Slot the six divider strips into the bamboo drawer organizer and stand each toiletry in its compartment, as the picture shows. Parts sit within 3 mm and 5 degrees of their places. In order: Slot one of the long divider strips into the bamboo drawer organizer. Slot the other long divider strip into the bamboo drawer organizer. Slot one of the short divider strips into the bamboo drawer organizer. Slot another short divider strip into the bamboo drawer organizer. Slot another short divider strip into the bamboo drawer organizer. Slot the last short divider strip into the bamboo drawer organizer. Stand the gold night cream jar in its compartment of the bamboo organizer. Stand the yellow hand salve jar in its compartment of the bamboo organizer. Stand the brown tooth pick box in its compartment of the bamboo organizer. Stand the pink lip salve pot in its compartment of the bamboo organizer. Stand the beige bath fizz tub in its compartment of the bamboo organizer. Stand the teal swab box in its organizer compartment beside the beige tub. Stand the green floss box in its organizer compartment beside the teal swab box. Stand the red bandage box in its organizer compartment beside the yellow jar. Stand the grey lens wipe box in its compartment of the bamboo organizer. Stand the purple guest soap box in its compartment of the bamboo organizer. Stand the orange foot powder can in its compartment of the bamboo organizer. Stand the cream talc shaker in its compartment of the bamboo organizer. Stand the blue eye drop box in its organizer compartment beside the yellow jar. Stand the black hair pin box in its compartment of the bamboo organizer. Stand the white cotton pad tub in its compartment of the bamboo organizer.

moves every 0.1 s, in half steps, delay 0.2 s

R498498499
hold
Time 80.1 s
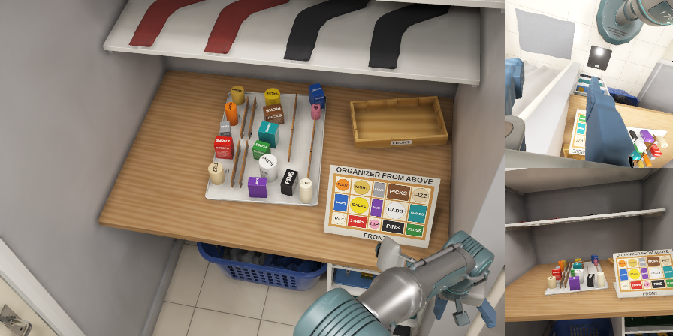C553 R581809369500600500404500528090e516699315

R498496499
Re498508499
hold
Re494516495
Re494518495
Re492524494
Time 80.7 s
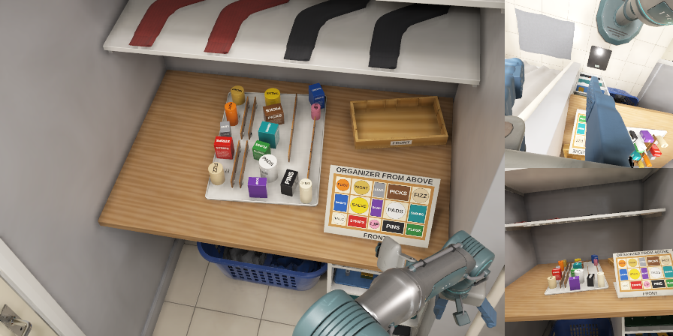C553 R580809369500600500404500528090e516700315

Re492522494
R498496499e492526494
Re492530494
Re491534492
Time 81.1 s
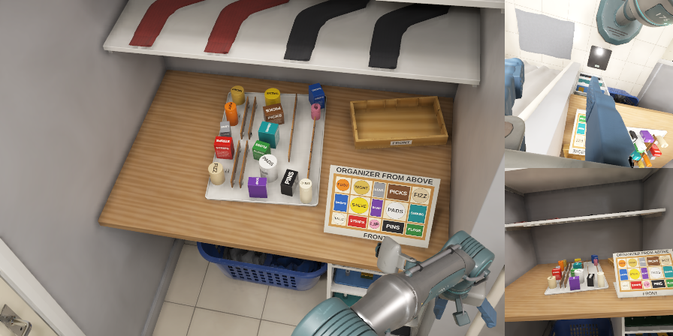C553 R581809369500600500404500528090e514704314

Re491534492
Re491536492
R498496499e491538492
Re492540494
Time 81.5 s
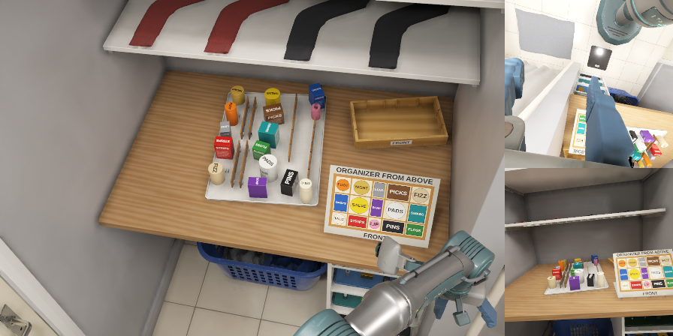C553 R581809369500600500404500528090e512711312

Re492540494
Re492540494
Re494542495
Re494542495
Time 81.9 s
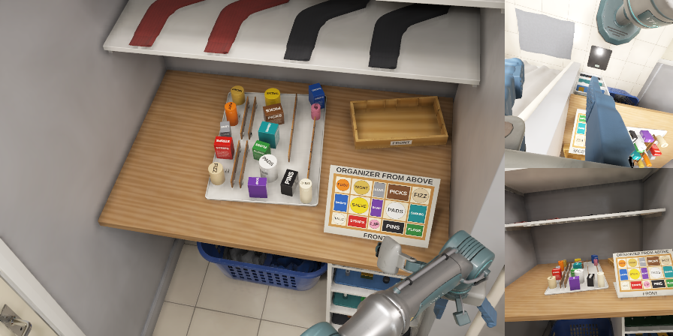C553 R581808369500600500404500528090e510719310

Re495542497
Re497542497
Re498542499
Re498542499
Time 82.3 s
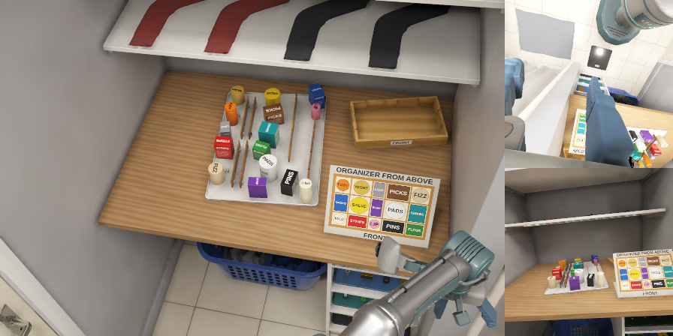C553 R580808369500600500404500528090e509727309

Re498542499
Re500542500
Re500542500
Re500542500
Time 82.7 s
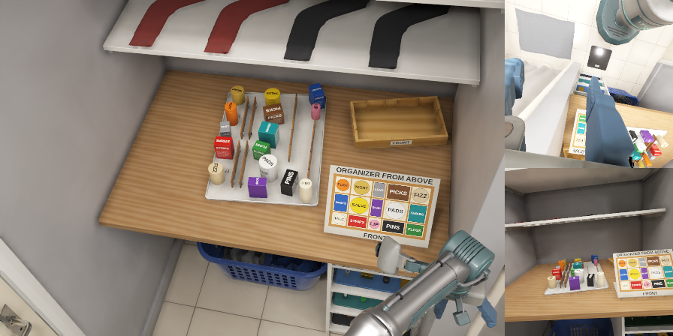C553 R580808369500600500404500528090e508736308

Re501542502
Re502542501
R498500499e503542503
Re503542503
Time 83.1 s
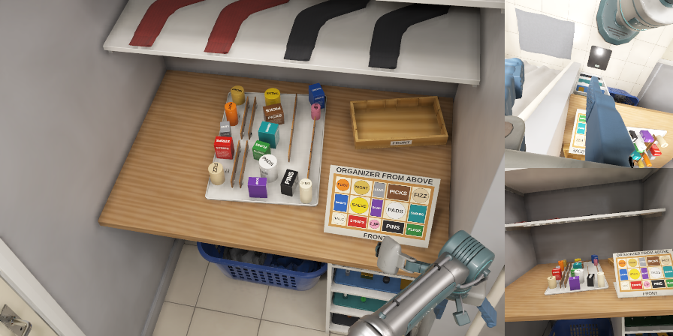C553 R580808369500600500404500528090e508745308

Re503540503
Re503532503
Re503526503
Re503520503
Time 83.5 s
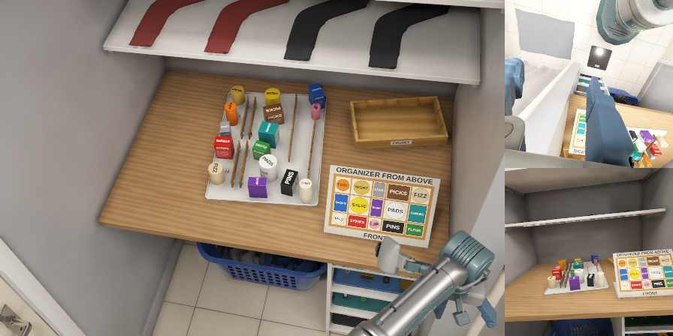C553 R581809369500600500404500528090e508753309

hold
Re503512503
R498500499
hold
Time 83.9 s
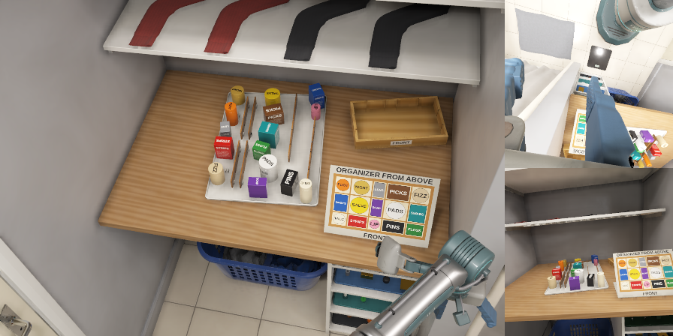C553 R580808369500600500404500528090e509758309

hold
hold
hold
B500505500
B500515500
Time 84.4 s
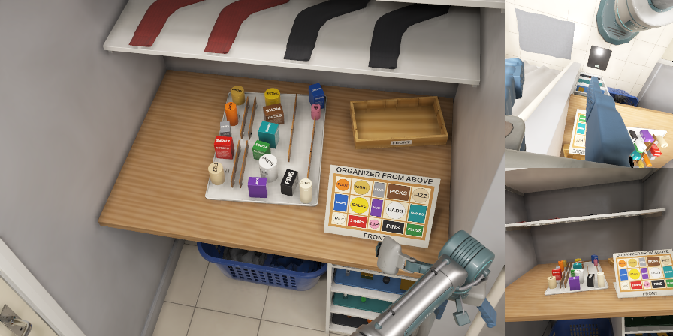C553 R580809369500600500404500528090e509759309

B501526500
B501537500
B501546499
B501554499
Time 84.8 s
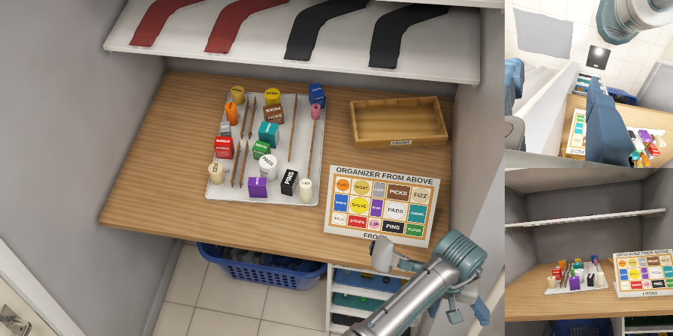C553 R575809371500600500404500528090e503759311

B502560499
B502565500
B501569499
B501571499
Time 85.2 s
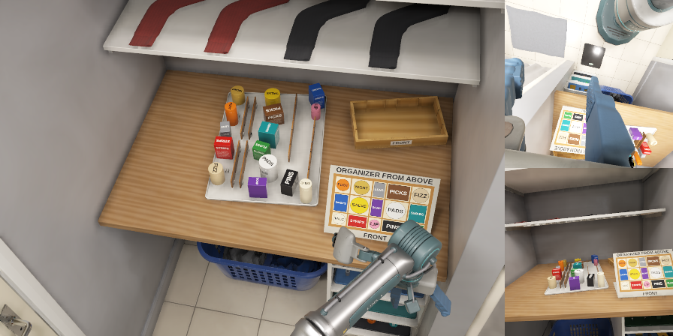C553 R555809377500600500404500528090e483759317

B502571499
B502568500
B501564500
B501558499
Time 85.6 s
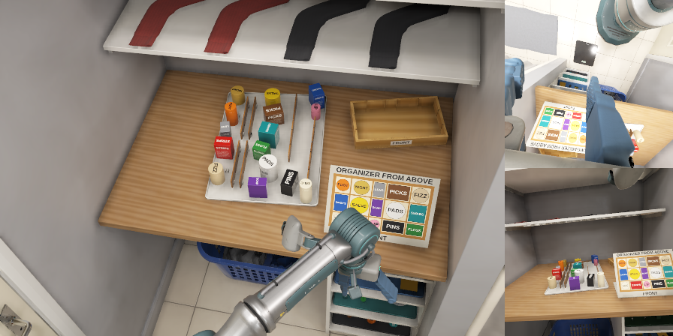C553 R527809385500600500404500528090e455759326

B501552499
B501543500
B501534500
B501523500
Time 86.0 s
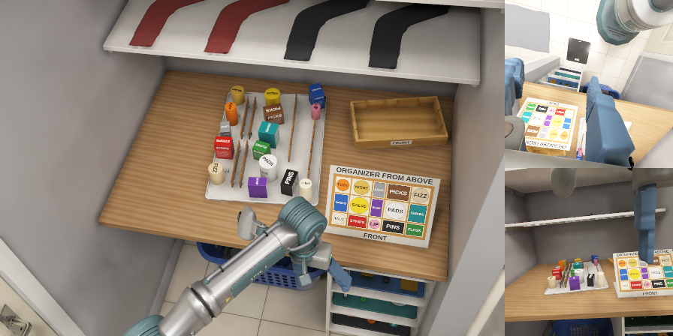C553 R504809393500600500404500528090e432759333

B501512500
B503503500
B509500500
B518500500
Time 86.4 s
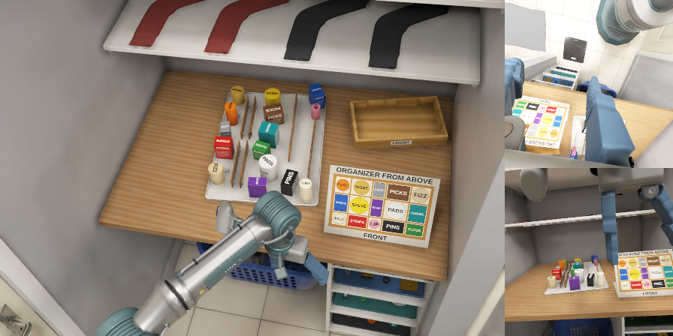C553 R493809396501600500404501528090e422759337

B528500500
B537500499
B546500499
B553501500
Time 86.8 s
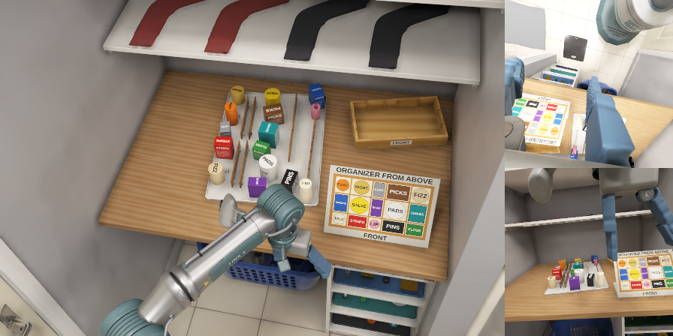C553 R495809402500600500404500528090e424759343

B559501500
B564501500
B568501500
B571501500
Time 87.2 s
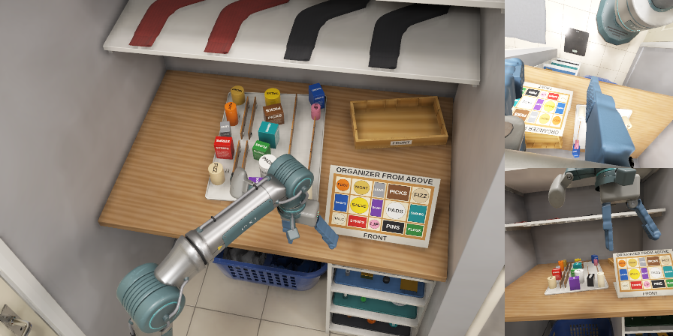C553 R501809423500600500404500528090e429759364

B573501500
B573501500
B571501500
B568501500
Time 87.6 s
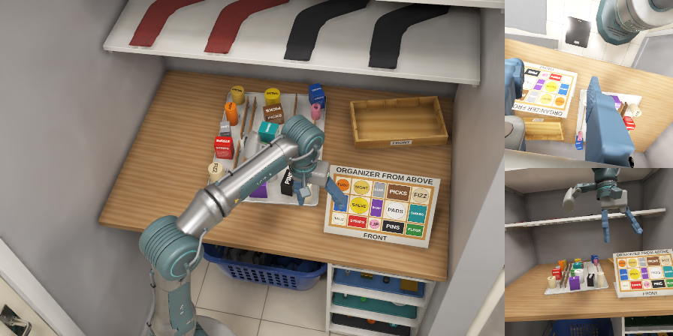C553 R509809451500600500404500529090e437759392

B565501500
B560501500
B553501500
B546501500
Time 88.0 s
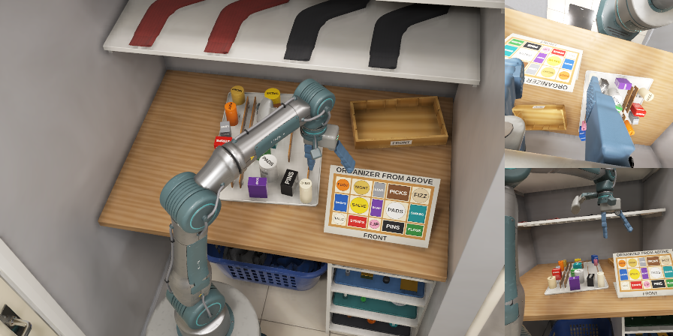C553 R517809479500600500404500529090e445759419

B538501500
B529501500
B520500500
B511500500
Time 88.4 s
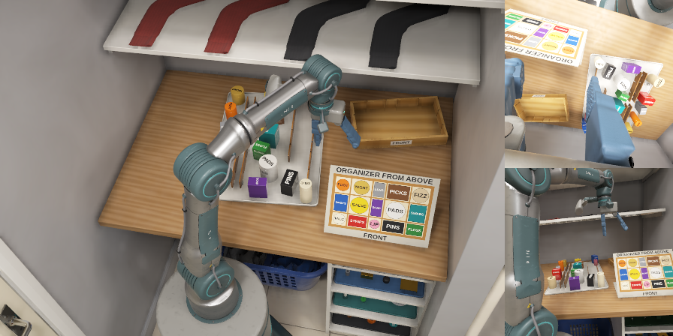C553 R522809498500600500404500529090e450759438

hold
hold
hold
hold
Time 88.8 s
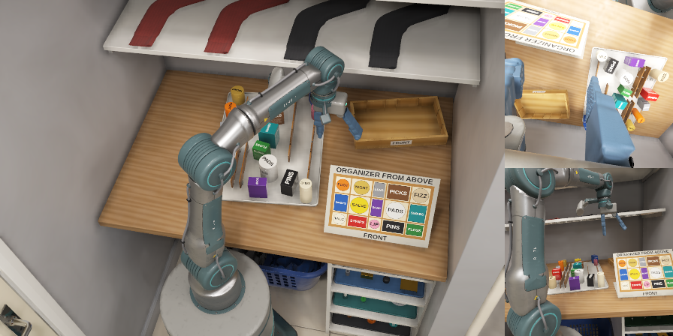C553 R524809503500600500404500529090e451759444

hold
hold
hold
E504509
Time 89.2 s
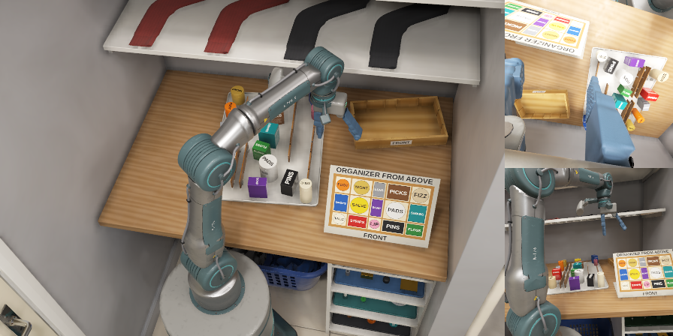C553 R524809503500600500404500529090e452759444

E515532
E530565
E546599
E559625
E566640
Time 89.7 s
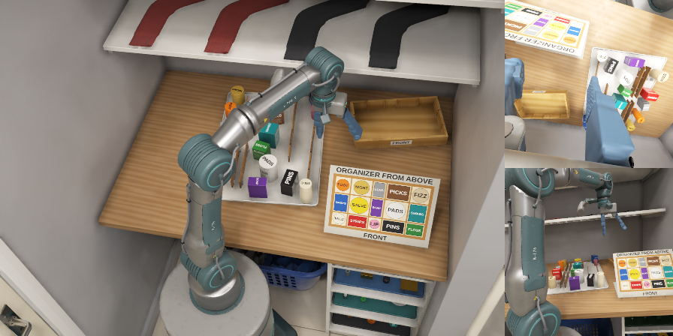C553 R524809503500600500404500529090e452759444

E566640
E559626
E546598
E529562
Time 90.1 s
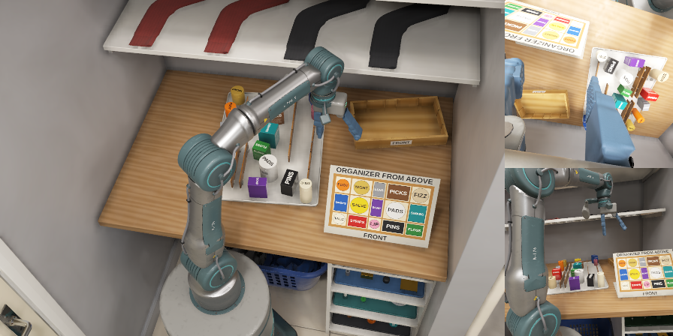C553 R524809503500600500404500529090e452759444

hold
hold
hold
hold
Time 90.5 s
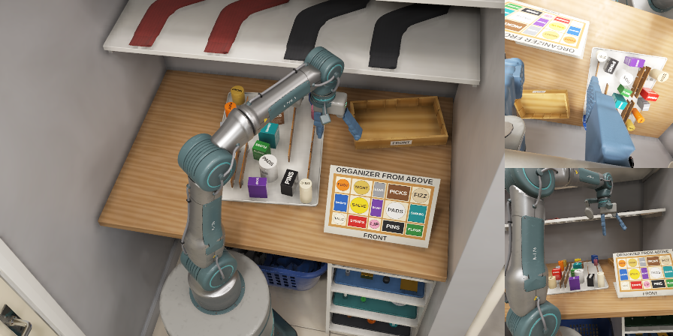C553 R524809503500600500404500529090e452759444

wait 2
R506498479502492499500
R517500458504482499500
R529502426506470498500
R539504403508460498500
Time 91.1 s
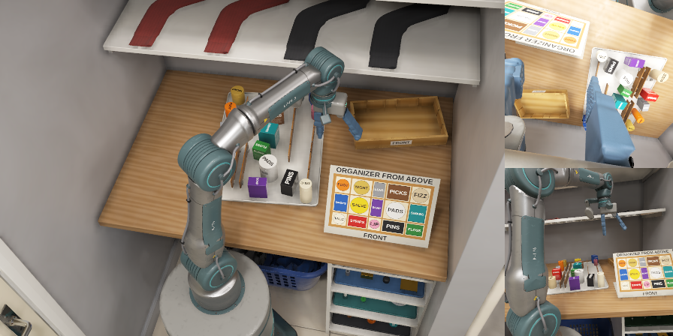C553 R524809502500600500404500527090e451758443

R546506387510454498500
R550506379510450499500
R552506376510448500500
R552506376510448501500
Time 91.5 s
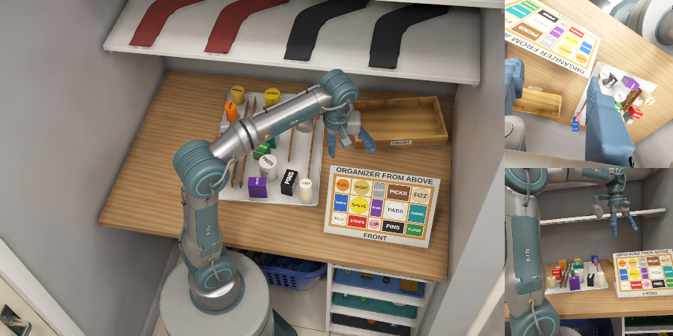C553 R532810484500600507400500500090e448758438

R549506381508450501500
R542506391506454502500
R532506414504466501500
R522502442502476501500
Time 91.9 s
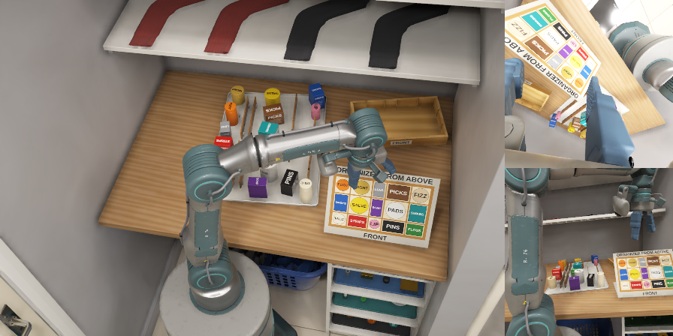C553 R543812459495599514407501464090e453758435

R510500469500488500500
hold
hold
R497496501
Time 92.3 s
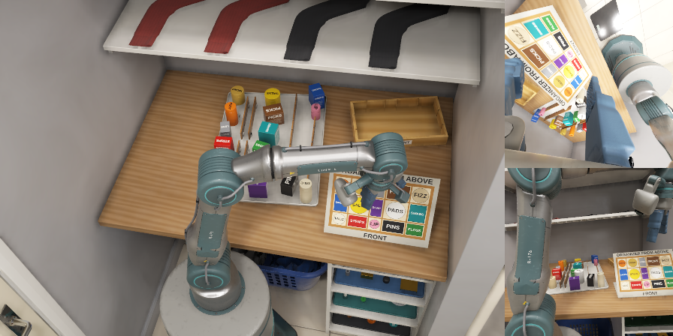C553 R549813445491598516415501447090e460759433

R499498502500500500460
R505504518500508500460
R514510537502520501460
R523518566502534501460
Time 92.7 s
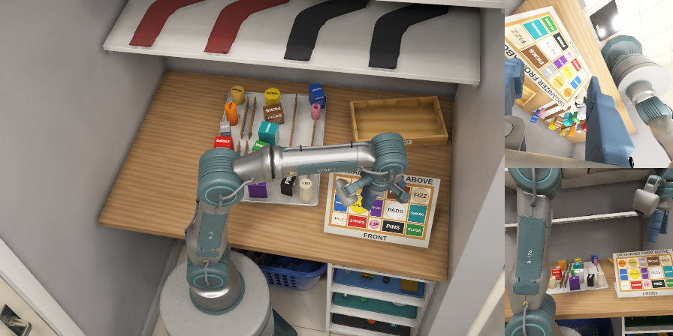C553 R549813445491598515415501447090e460759433

R535526587504546502460
R542532605505554502469
R547536614506560500500
R546540620506562499500
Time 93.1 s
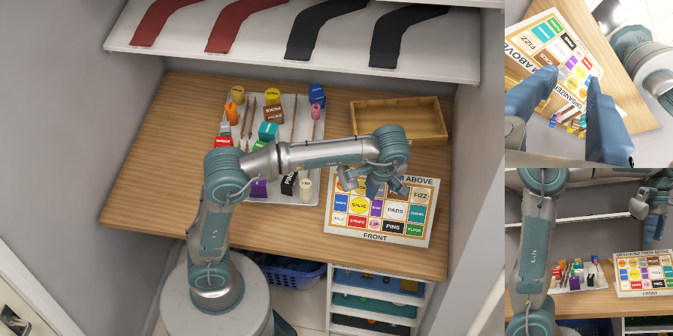C553 R554817458494598518406500467047e464760436

R546542618508562499500
R547546614508562498500
R547550610510562497500
R546554609509564496500
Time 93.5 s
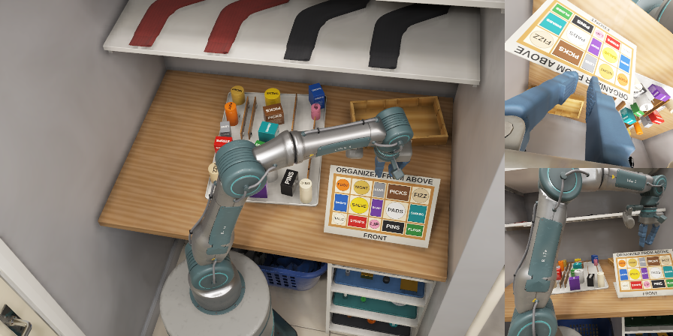C553 R564826482502598522400500510019e472763442

R547558607511564494500
R549564607512564492500
R548566604511564491500
R547564601511564491500
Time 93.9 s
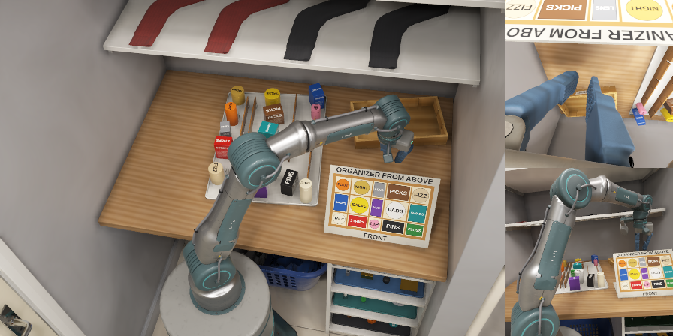C553 R574837505514596524415499552019e479767451

R546562599511562489500
R543556594510558487500
R541550591507556488500
R541540586503556490500
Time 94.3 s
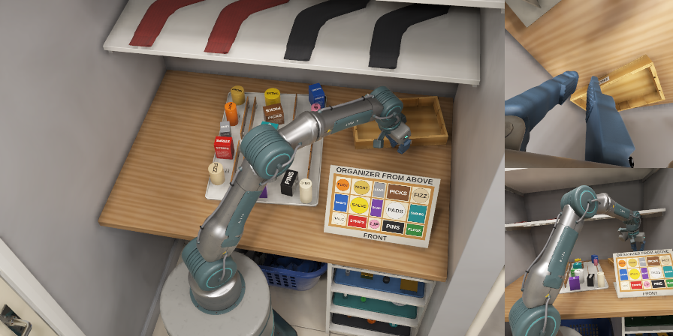C553 R585851527529593520447498585019e486775464

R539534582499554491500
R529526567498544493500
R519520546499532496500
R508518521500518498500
